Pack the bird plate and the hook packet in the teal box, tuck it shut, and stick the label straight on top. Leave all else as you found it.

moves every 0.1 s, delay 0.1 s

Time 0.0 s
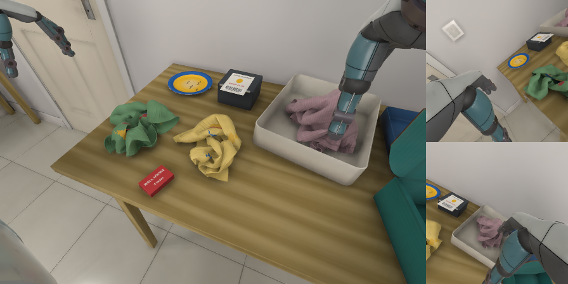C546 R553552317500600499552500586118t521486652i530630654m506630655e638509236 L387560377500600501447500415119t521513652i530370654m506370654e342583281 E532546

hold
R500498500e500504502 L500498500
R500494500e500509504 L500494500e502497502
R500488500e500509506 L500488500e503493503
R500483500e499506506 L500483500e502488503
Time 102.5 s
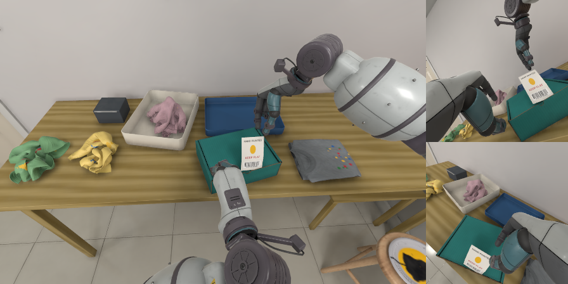C546 R537611371482590461473534590012t522534653i523580654m509554593e636585294 L504620325481576562523565427032t521478653i521406654m509446593e428656239 E495546

R489500497493517497500t500505499i500497499m500500498
R488500498493517497500t499500500i500501500m500500501
R489500498493515497500m500500501
R492501498496509498500
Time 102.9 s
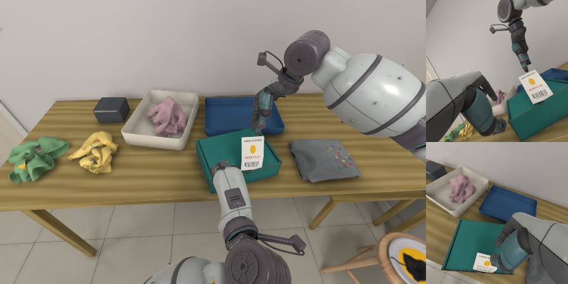C546 R531610370475586456500546589009t521537653i523579654m508554593e631585300 L504619325481576562523565427032t521478653i521406654m509446593e428656240 E495546

Rt500499500
hold
R501499500
hold
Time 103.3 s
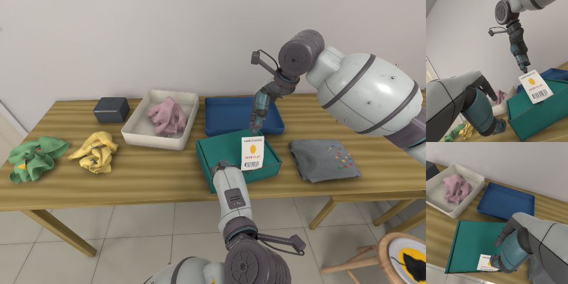C546 R531610370474586456503546589011t521536653i523580654m508554593e630585300 L504619325481576562523565427032t521478653i521406654m509446593e428656240 E495546

hold
R500500501
hold
hold
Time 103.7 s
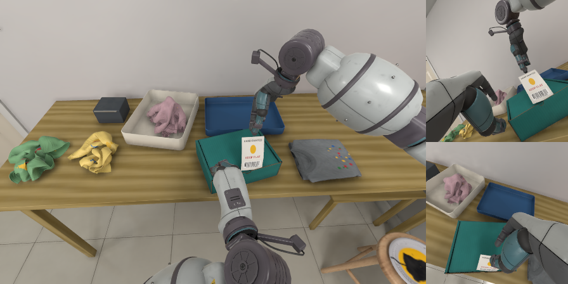C546 R531610370474586456503546589011t521536653i523580654m508554593e630585300 L504619325481576562523565427032t521478653i521406654m509446593e428656240 E495546

hold
R500505496
R500510493
R501512491
R501512491
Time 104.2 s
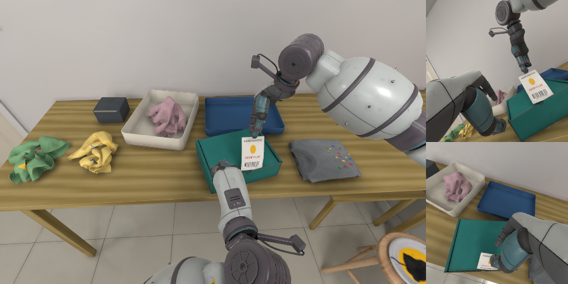C546 R531613367474586456503546589011t521536653i523580654m508554593e631586298 L504620325481576562523565427032t521478653i521406654m509446593e428656239 E495546

R501512491
R500511492
R500507495
hold
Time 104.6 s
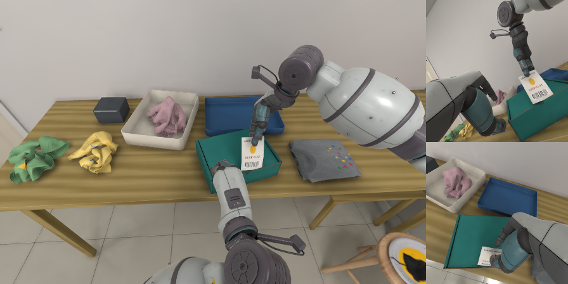C546 R531618364474586456503546589011t521536653i523580654m508554593e633588296 L504619325481576562523565427032t521478653i521406654m509446593e428656240 E495546

R500500500
hold
Rt500501500
Rt500504500i500497500
hold
Rt500504500
Rt500503500i500497500
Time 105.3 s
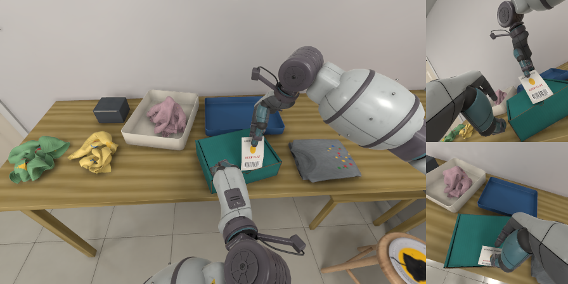C546 R531618364474586456503546589006t521539653i523578654m508554593e633588296 L504619325481576562523565427032t521478653i521406654m509446593e428656240 E495546

Rt500503500i500497500
Rt500503500i500497500
Rt500503500i501496500
Rt500503500
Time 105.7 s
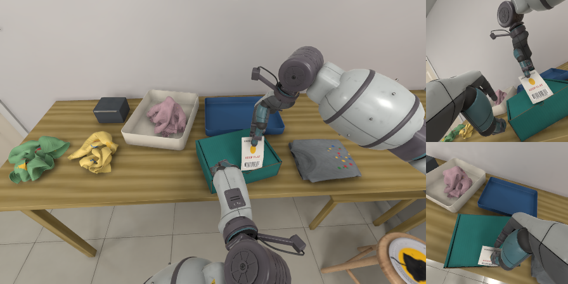C546 R531618364474586456503546589001t522542653i524575655m508554593e633588296 L504619325481576562523565427032t521478653i521406654m509446593e428656240 E495546

Rt500503500i501496500
Rt500503500i500497500
Rt500503500i500497500
Rt500503500i500496500
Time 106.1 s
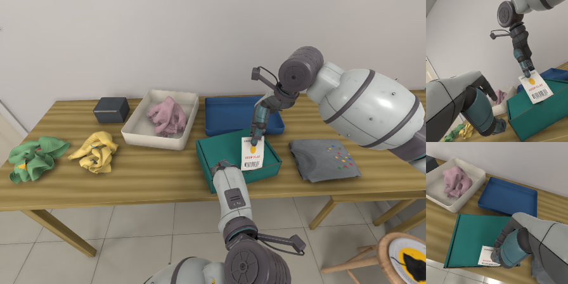C546 R531618364474586456503546589000t522546653i525571655m508554593e633588296 L504619325481576562523565427032t521478653i521406654m509446593e428656240 E495546

Rt499504500
Ri500496500
Rt500504500
Rt500502499i500497499m500500499
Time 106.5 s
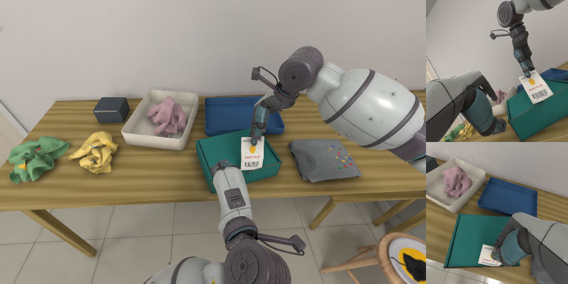C546 R531618364474586456503546589000t521549653i525568655m508554593e633588296 L504619325481576562523565427032t521478653i521406654m509446593e428656240 E495546

Rt501505498i501494498m500500496
Rt501508497i501492497
Rm500500496
Rt501509497i502492497m500500496
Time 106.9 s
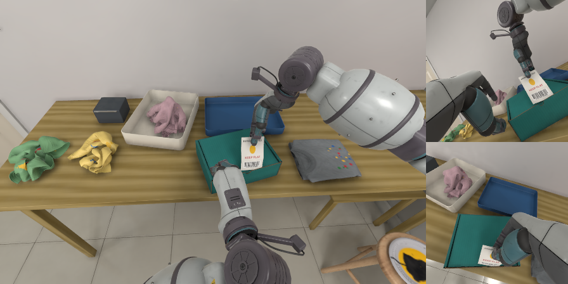C546 R531618364474586456503546589000t521549653i525566655m508554589e633588296 L504619325481576562523565427032t521478653i521406654m509446593e428656240 E495546

Rm500500496
Ri501492497m500500496
Rm500500496
Rm500500496
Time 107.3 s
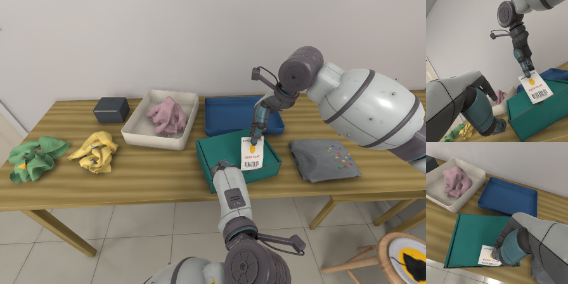C546 R531618364474586456503546589000t521550653i525566654m508555584e633588296 L504619325481576562523565427032t521478653i521406654m509446593e428656240 E495546

Rm500500496
Rm500500497
Rm500501497
hold
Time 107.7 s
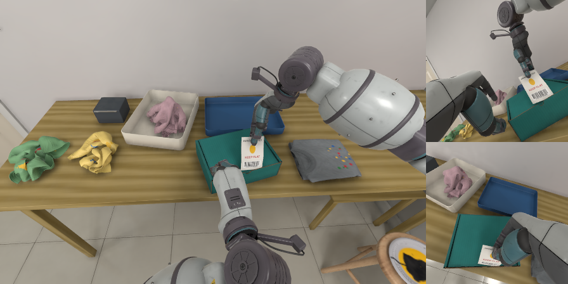C546 R531618364474586456503546589000t521550653i525566654m508555580e633588296 L504619325481576562523565427032t521478653i521406654m509446593e428656240 E495546

hold
R500499501
R500497502
R500496503
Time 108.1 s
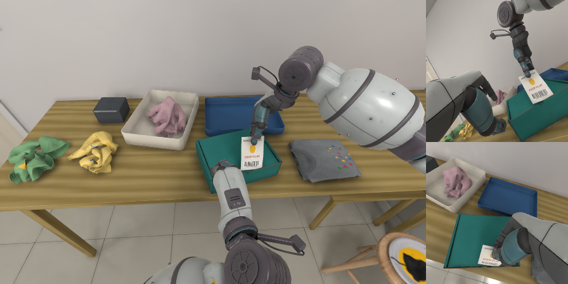C546 R531617365474586456503546589000t521550653i525566654m508556578e633588296 L504619325481576562523565427032t521478653i521406654m509446593e428656240 E495546

R500495503
R500495503
R500496503
hold
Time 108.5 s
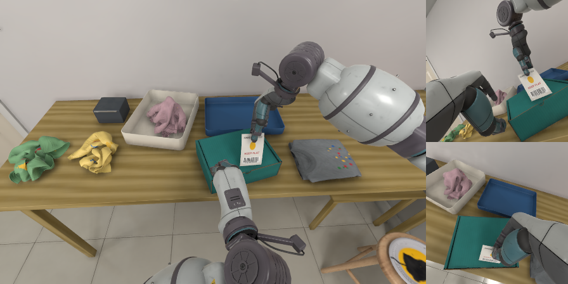C546 R531615366474586456503546589000t521550653i525566654m508556578e632587297 L504619325481576562523565427032t521478653i521406654m509446593e428656240 E495546

hold
hold
hold
R491502507495498497500
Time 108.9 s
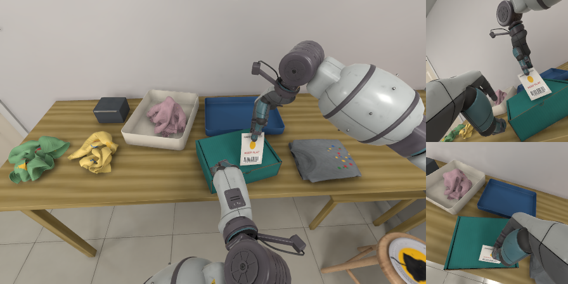C546 R531615366474586456503546589000t521550653i525566654m508556578e632587297 L504619325481576562523565427032t521478653i521406654m509446593e428656240 E495546

R483503515490495493500
R477504520488494492500
R477504521489494492500e458490536
R478504519489493492500e461482535
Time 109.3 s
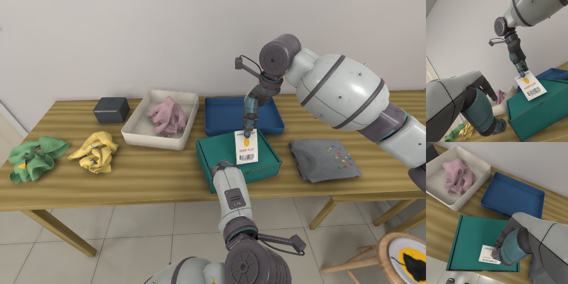C546 R524617372486580441502559580000t521550653i525566654m508556578e617585310 L504620325481576562523565427032t521478653i521406654m509446593e428656239 E495546

R482502516490494492500e465476532
R489502510494496495500e478484519
hold
hold
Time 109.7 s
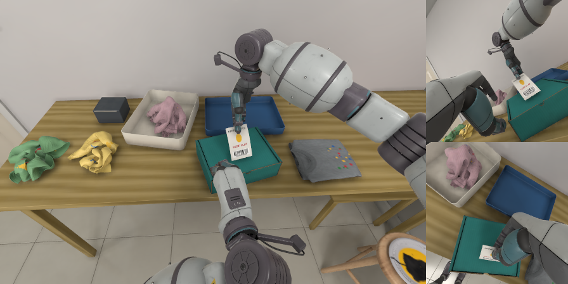C546 R519617377496574433502567574000t521550653i525566654m508556578e607579319 L505620325481576562523565427032t521478653i521406654m509446593e428656239 E495546

R501500499
hold
R499500500
hold
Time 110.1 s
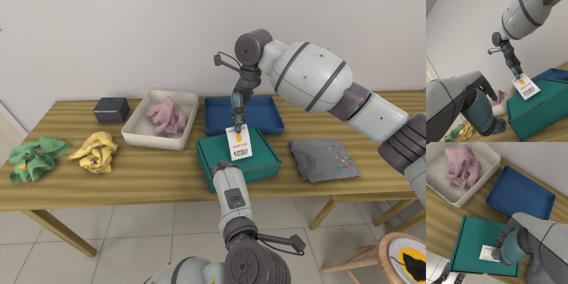C546 R519617377496575434502566575000t521550653i525566654m508556578e606579319 L504620325481576562523565427032t521478653i521406654m509446593e428656240 E495546

R499500500
hold
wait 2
R500507498500499501500e504496499 L508503512t500496500i500503500
R501513498499498502500e508493498 L516506525499500500500t500495500i500504500
